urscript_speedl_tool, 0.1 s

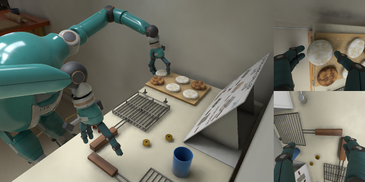R -107 494 445, 24 96 -13, -75 27 61, 126, tips 0 -75 146, 12 74 147, -12 74 147. L 142 580 1067, 27 95 -14, 73 -30 -61, 79, tips 0 49 145, 12 -48 147, -12 -48 147. Base. Camera 608, 0 56 83, 100 0 0

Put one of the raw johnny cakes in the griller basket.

speedl(in_tool([0.000, 0.000, 0.000, 0.00, 0.00, 0.00]), a=5) # right
rq_move(0) # right
set_thumb([0.000, 0.000, 0.000]) # right
set_index([0.000, 0.000, 0.000]) # right
set_middle([0.000, 0.000, 0.000]) # right
speedl(in_tool([0.004, 0.004, 0.000, -0.55, -0.15, -0.02]), a=5) # left
rq_move(94) # left
set_thumb([0.000, 0.000, 0.000]) # left
set_index([0.000, 0.000, 0.000]) # left
set_middle([0.000, 0.000, 0.000]) # left
set_base([0.000, 0.000, 0.00])
